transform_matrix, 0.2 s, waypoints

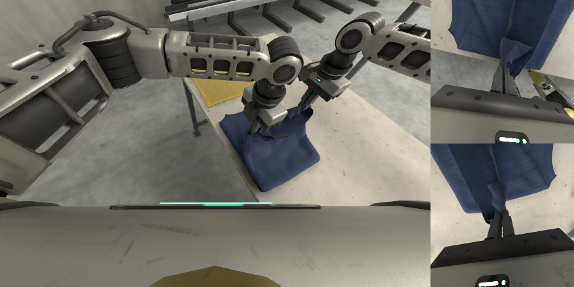R 446 -299 973, 0 0 -100, 89 46 0, 5. L 352 -117 973, 0 0 -100, -89 -46 0, 2. Base. Head 0 62. Camera 104 0 1339, 47 0 -88, 0 -100 0
right matrix: -0.456 0.890 -0.001 0.446 0.890 0.456 0.000 -0.299 0.000 -0.001 -1.000 0.973; gripper: 0.005
left matrix: 0.462 -0.887 0.001 0.352 -0.887 -0.462 0.000 -0.117 0.000 -0.001 -1.000 0.973; gripper: 0.002
base: 0.000 0.000 0.000
head: -0.001 1.083

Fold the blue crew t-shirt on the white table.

right matrix: -0.457 0.889 -0.002 0.433 0.889 0.457 0.000 -0.299 0.001 -0.002 -1.000 0.973; gripper: 0.006
left matrix: 0.462 -0.887 0.000 0.339 -0.887 -0.462 0.000 -0.117 0.000 0.000 -1.000 0.973; gripper: 0.000
base: 0.012 0.000 0.000
